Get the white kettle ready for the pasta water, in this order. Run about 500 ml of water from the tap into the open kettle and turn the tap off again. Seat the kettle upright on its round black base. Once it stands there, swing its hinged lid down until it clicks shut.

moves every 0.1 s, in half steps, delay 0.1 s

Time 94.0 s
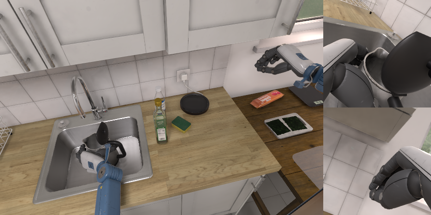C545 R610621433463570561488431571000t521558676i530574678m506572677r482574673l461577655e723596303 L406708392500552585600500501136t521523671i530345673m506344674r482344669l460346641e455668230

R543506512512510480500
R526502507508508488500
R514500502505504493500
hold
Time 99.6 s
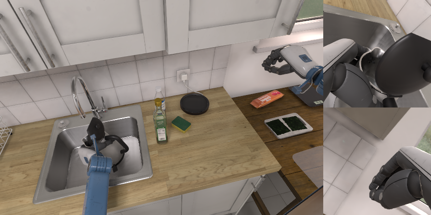C545 R618623436476568569482427566000t521558676i530574678m506572677r482574673l461577655e723598299 L410699394516550585595469500119t515501678i529364679m505359678r482358672l460363651e446664230

L503488495496500473500e470482511
L501488494496500473500e473482511
L499490496496502473500e474482513
L498494494496502473500e476484512
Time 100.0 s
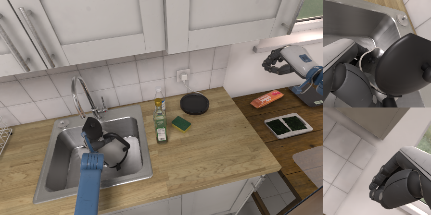C545 R618623436476568569482427566000t521558676i530574678m506572677r482574673l461577655e723598299 L411699393526548584588452501119t515501678i529363678m506358678r482358672l460363651e441661231

L498494494496500473500
L498494494495500471500
L498496494495502471500
L496500495496502473500e480484516
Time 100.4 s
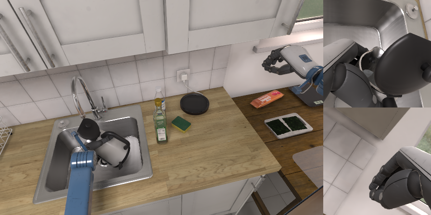C545 R618623436476568569482427566000t521558676i530574678m506572677r482574673l461577655e723598299 L411699393534544583577436502119t515500678i530363678m506358678r482357672l460363651e438659232

L495502494496500473500
L496500495496500475500
L496498495496500480500r500508502
L496498495496500483500
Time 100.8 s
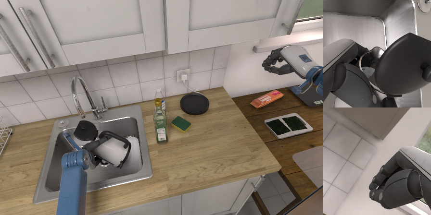C545 R618623436476568569482427566000t521558676i530574678m506572677r482574673l461577655e723599299 L411701393541540582566425503119t515500678i530362678m506357678r483357672l460363651e436657234

L498498494497500487500
L499496496497500490500
L499494496
hold
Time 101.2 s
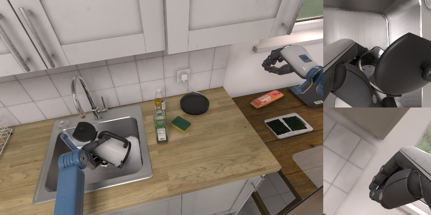C545 R618623436476568569482427566000t521558676i530574678m506572677r482574673l461577655e723599299 L411702393544538582561421504119t515499678i530362678m506357678r483356672l460363651e435657235

hold
L499492496499500493500
hold
L499492496499500493500
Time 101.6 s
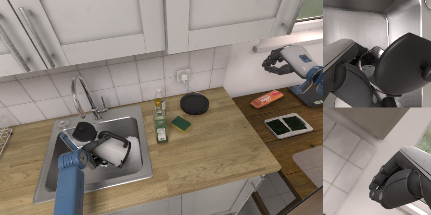C545 R618623436476568569482427566000t521558676i530574678m506572677r482574673l461577655e723599299 L411702393544538582561421504119t515499678i530362678m506357678r483356672l460363651e435657235

hold
L501492494499500493500
L501492494498500491500
Lt507466502i499521503m499515501r500508502e492492509
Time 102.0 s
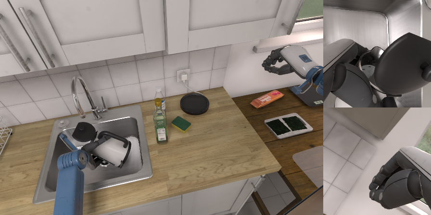C545 R618623436476568569482427566000t521558676i530574678m506572677r482574673l461577655e723599299 L411702393544537582560420503119t515499678i530362678m506357678r483356672l460363651e435657235

L499492496495502491500
L498494494496502488500
L498494494496502485500r500507501
L496494495496500483500t507464501l500501500
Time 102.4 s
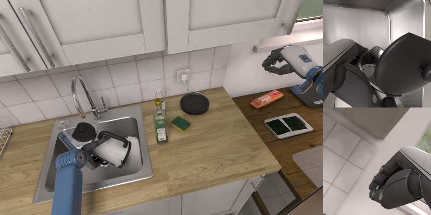C545 R618623436476568569482427566000t521558676i530574678m506572677r482574673l461577655e723599299 L411702392546537581557418504119t515499678i530361678m506356678r483356672l460363651e434656236

L495494497498500481500
L495496497498500481500
L493496495496500483500
L495496497496500483500
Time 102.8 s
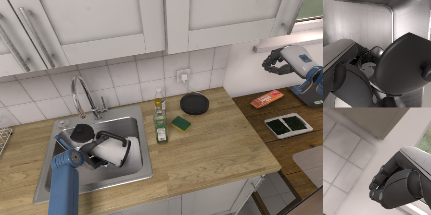C545 R618623436476568569482427566000t521558676i530574678m506572677r482574673l461577655e723599299 L410703393550533580549413505119t515498678i530361678m506356678r483355672l460364651e434655238

L495496497497500484500
L497494497497500487500
L497494497497500490500
L499494496498500491500
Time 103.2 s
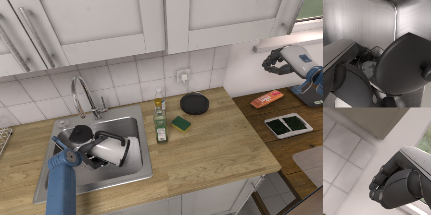C545 R618623436476568569482427566000t521558676i530574678m506572677r482574673l461577655e723599299 L410704393552530580543410506119t515498678i530361678m506356678r483355672l460364651e433654240

hold
hold
hold
hold
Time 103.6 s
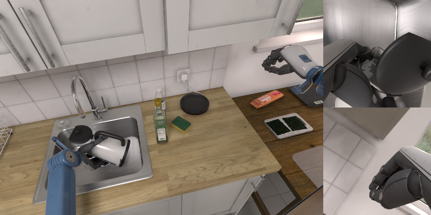C545 R618623436476568569482427566000t521558676i530574678m506572677r482574673l461577655e723599299 L410704393552530580542410506119t515498678i530361678m506356678r483355672l460364651e433654240

hold
L499490496
hold
hold
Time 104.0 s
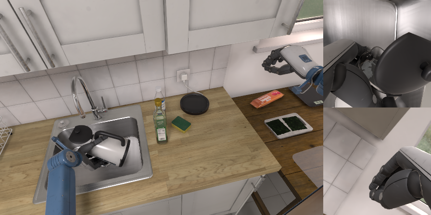C545 R618623436476568569482427566000t521558676i530574678m506572677r482574673l461577655e723599299 L410704393552530580542410506119t515498678i530361678m506356678r483355672l460364651e433654240

hold
hold
hold
hold
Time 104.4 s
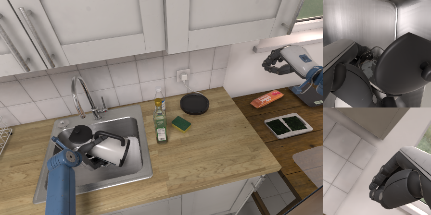C545 R618623436476568569482427566000t521558676i530574678m506572677r482574673l461577655e723599299 L409704393552530580542410506119t515498678i530361678m506356678r483355672l460364651e433654240

hold
hold
hold
hold
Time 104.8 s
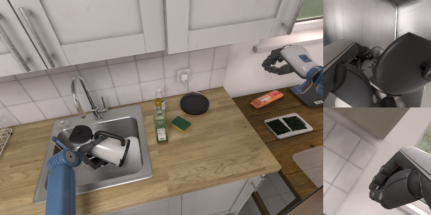C545 R618623436476568569482427566000t521558676i530574678m506572677r482574673l461577655e723599299 L409704393552530580542410506119t515498678i530361678m506356678r483355672l460364651e433654240

hold
hold
hold
hold
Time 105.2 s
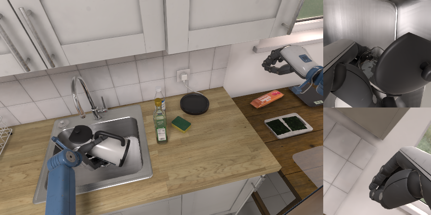C545 R618623436476568569482427566000t521558676i530574678m506572677r482574673l461577655e723599299 L410704393552530580542410506119t515498678i530361678m506356678r483355672l460364651e433654240

hold
hold
hold
hold
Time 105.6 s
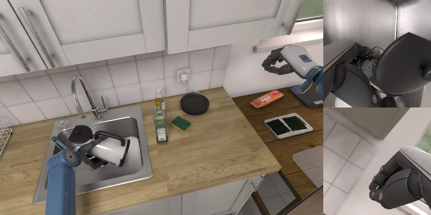C545 R618623436476568569482427566000t521558676i530574678m506572677r482574673l461577655e723599299 L410704393552530580542410506119t515498678i530361678m506356678r483355672l460364651e433654240

hold
hold
hold
L499492496499500493500
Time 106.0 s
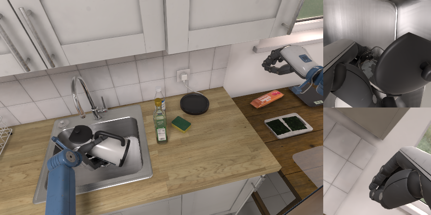C545 R618623436476568569482427566000t521558676i530574678m506572677r482574673l461577655e723599299 L410704393552530580542410506119t515498678i530361678m506356678r483355672l460364651e433654240

L499494496500502490500
L497496497
L497496497498500488500
L497496497498500488500
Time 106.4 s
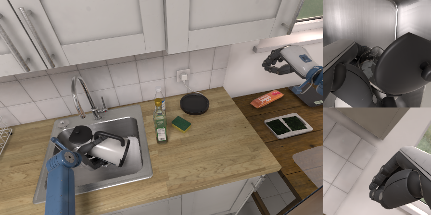C545 R618623436476568569482427566000t521558676i530574678m506572677r482574673l461577655e723599299 L409704393554528580541409505119t515498678i530361678m506356678r483355672l460364651e433654241

L496498495498500488500
L496496495497500490500
L499494496
hold
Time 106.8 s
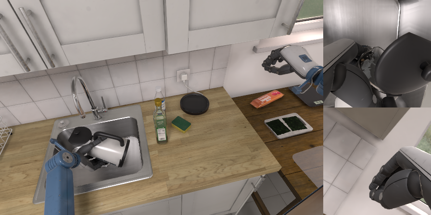C545 R618623436476568569482427566000t521558676i530574678m506572677r482574673l461577655e723599299 L409705393555527579537407506119t515498678i530361678m506356678r483355672l460364651e433654242

L499492496
hold
hold
hold
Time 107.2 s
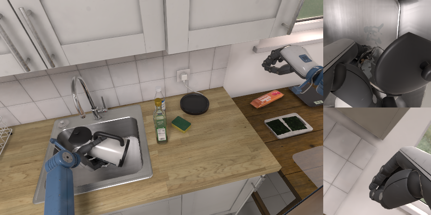C545 R618623436476568569482427566000t521558676i530574678m506572677r482574673l461577655e723599299 L409705393555527579537407506119t515498678i530361678m506356678r483355672l460364651e433654242

hold
hold
L499492496499500493500
hold
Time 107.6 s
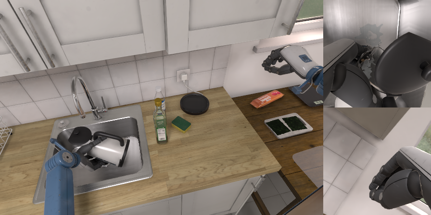C545 R618623436476568569482427566000t521558676i530574678m506572677r482574673l461577655e723599299 L409705393555527579537407506119t515498678i530361678m506356678r483355672l460364651e433654242

hold
hold
hold
hold
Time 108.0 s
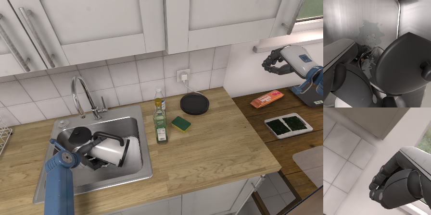C545 R618623436476568569482427566000t521558676i530574678m506572677r482574673l461577655e723599299 L409705393555526579537407506119t515498678i530361678m506356678r483355672l460364651e433654242

hold
hold
hold
hold
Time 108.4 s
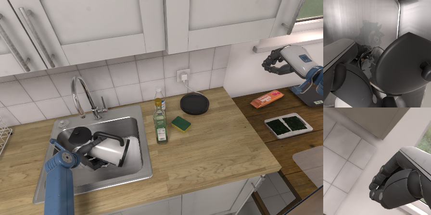C545 R618623436476568569482427566000t521558676i530574678m506572677r482574673l461577655e723599299 L409705393555526579537407506119t515498678i530361678m506356678r483355672l460364651e433654242

hold
hold
hold
hold
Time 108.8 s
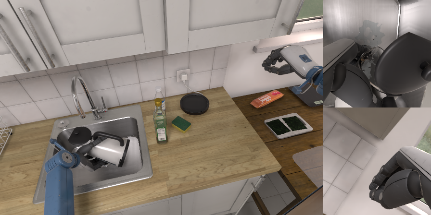C545 R618623436476568569482427566000t521558676i530574678m506572677r482574673l461577655e723599299 L409705393555526579537407506119t515498678i530361678m506356678r483355672l460364651e433654242

hold
hold
hold
hold
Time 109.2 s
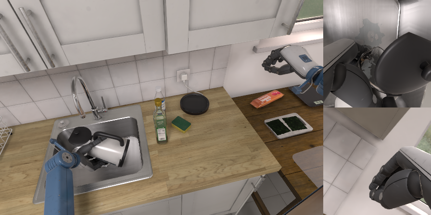C545 R618623436476568569482427566000t521558676i530574678m506572677r482574673l461577655e723599299 L409705393555526579537407506119t515498678i530361678m506356678r483355672l460364651e433654242

hold
hold
hold
hold
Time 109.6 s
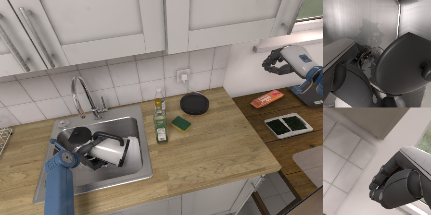C545 R618623436476568569482427566000t521558676i530574678m506572677r482574673l461577655e723599299 L409705393555526579537407506119t515498678i530361678m506356678r483355672l460364651e433654242

hold
hold
hold
hold
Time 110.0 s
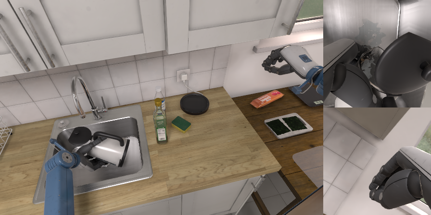C545 R618623436476568569482427566000t521558676i530574678m506572677r482574673l461577655e723599299 L409705393555526579537407506119t515498678i530361678m506356678r483355672l460364651e433654242

hold
hold
hold
hold
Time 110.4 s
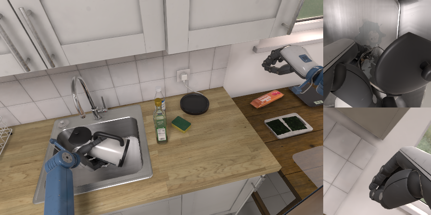C545 R618623436476568569482427566000t521558676i530574678m506572677r482574673l461577655e723599299 L409705393555526579537407506119t515498678i530361678m506356678r483355672l460364651e433654242

hold
hold
hold
hold
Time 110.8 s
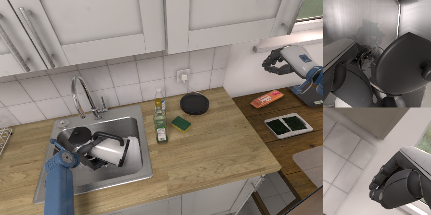C545 R618623436476568569482427566000t521558676i530574678m506572677r482574673l461577655e723599299 L409705393555526579537407506119t515498678i530361678m506356678r483355672l460364651e433654242

hold
hold
hold
hold
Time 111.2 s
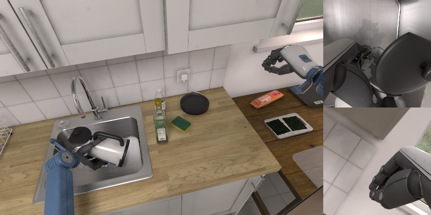C545 R618623436476568569482427566000t521558676i530574678m506572677r482574673l461577655e723599299 L409705393555526579537407506119t515498678i530361678m506356678r483355672l460364651e433654242

hold
hold
hold
hold
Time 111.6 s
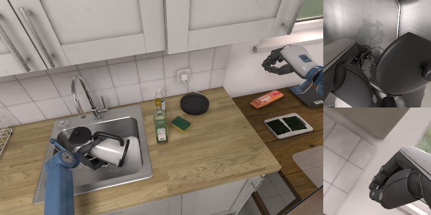C545 R618623436476568569482427566000t521558676i530574678m506572677r482574673l461577655e723599299 L409705393555526579537407506119t515498678i530361678m506356678r483355672l460364651e433654242

hold
hold
hold
hold
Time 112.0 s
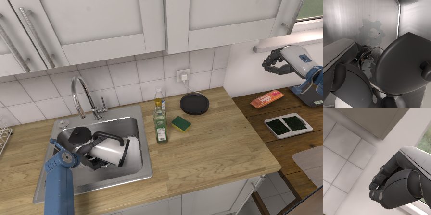C545 R618623436476568569482427566000t521558676i530574678m506572677r482574673l461577655e723599299 L409705393555526579537407506119t515498678i530361678m506356678r483355672l460364651e433654242

hold
hold
hold
hold
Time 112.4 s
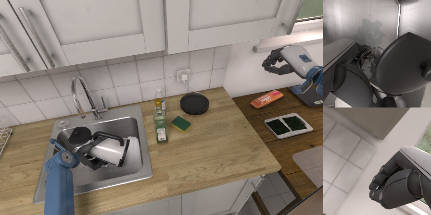C545 R618623436476568569482427566000t521558676i530574678m506572677r482574673l461577655e723599299 L409705393555526579537407506119t515498678i530361678m506356678r483355672l460364651e433654242

hold
hold
hold
hold
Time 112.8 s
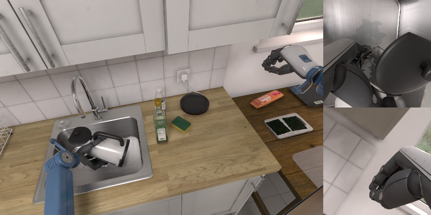C545 R618623436476568569482427566000t521558676i530574678m506572677r482574673l461577655e723599299 L409705393555526579537407506119t515498678i530361678m506356678r483355672l460364651e433654242

hold
hold
hold
hold
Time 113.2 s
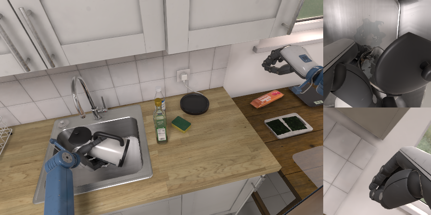C545 R618623436476568569482427566000t521558676i530574678m506572677r482574673l461577655e723599299 L409705393555526579537407506119t515498678i530361678m506356678r483355672l460364651e433654242

hold
hold
hold
L497494497498500491500
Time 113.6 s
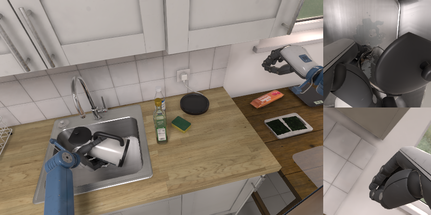C545 R618623436476568569482427566000t521558676i530574678m506572677r482574673l461577655e723599299 L409705393555526579537407506119t515498678i530361678m506356678r483355672l460364651e433654242

L497496497
L497496497498500491500
hold
hold
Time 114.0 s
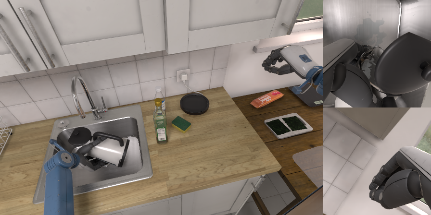C545 R618623436476568569482427566000t521558676i530574678m506572677r482574673l461577655e723599299 L408706393555526579535406506119t515498678i530361678m506356678r483355672l460364651e433654243

L500490497498498494500
hold
hold
hold
